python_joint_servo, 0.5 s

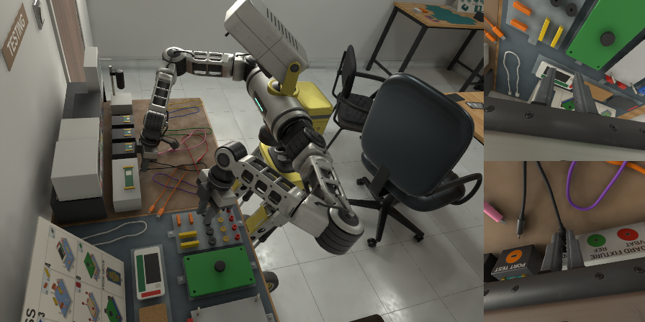R joints 87 22 -103 93 -105 73 -104, 481 -56 33, 21 0 -98, 2 100 0, 8. L joints 117 78 -104 134 -91 90 -111, 353 299 185, 25 7 -97, -25 97 0, 26. Torso joints 371. Base. Camera 523 797 902, -32 -65 -69, -94 30 15
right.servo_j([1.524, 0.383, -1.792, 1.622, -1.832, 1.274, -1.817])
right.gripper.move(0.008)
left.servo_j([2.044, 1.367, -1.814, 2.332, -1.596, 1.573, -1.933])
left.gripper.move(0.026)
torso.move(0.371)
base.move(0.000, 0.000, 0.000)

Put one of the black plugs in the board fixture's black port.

right.servo_j([1.516, 0.361, -1.789, 1.543, -1.834, 1.253, -1.869])
right.gripper.move(0.000)
left.servo_j([2.041, 1.363, -1.815, 2.324, -1.597, 1.571, -1.936])
